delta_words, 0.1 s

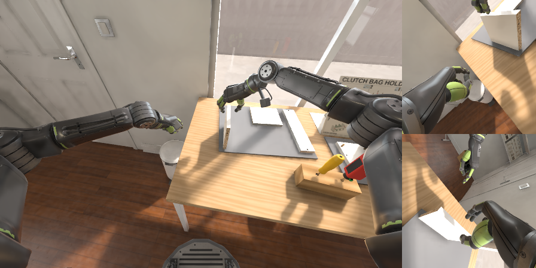R 127 410 526, 3 95 30, -100 0 9, 42, tips 15 18 124, 23 75 126, 6 76 125, -10 40 66, -21 39 59. L -124 480 432, 0 100 0, -34 0 -94, 0, tips 32 -78 94, 29 -110 121, 5 -40 64, -10 -37 59, -22 -37 55. Base. Head 0 47. Camera 607, 0 74 68, 100 0 0

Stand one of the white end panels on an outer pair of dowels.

R down 18 away 1 cw 2 open 1t499500500i500500500m500500500r500500500l501500499 L right 0t500500500i500500500m500500500r500500500l500500500 B500500500 E499500
